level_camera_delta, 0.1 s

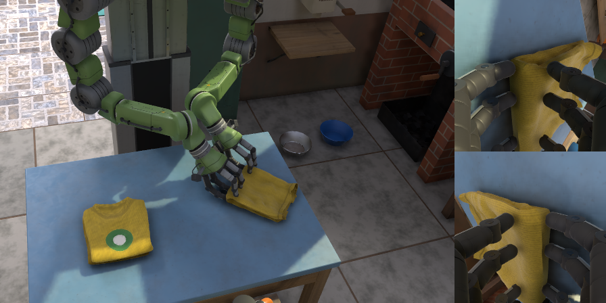R 102 1059 957, 62 75 -25, -69 66 30, 30, tips 19 -23 146, 18 23 145, -18 22 145, -18 -22 145. L 147 1061 1056, 61 73 -30, 67 -68 -30, 30, tips 19 24 146, 18 -23 146, -18 -22 146, -18 22 146. Base. Camera 1096, 6 68 73, 100 -8 0

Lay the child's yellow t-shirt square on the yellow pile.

R495503502500500500496t500504500i500495500m500495500r500505500 L495502502500500500494t500494500i500506499m500507499r500493499 B500500500
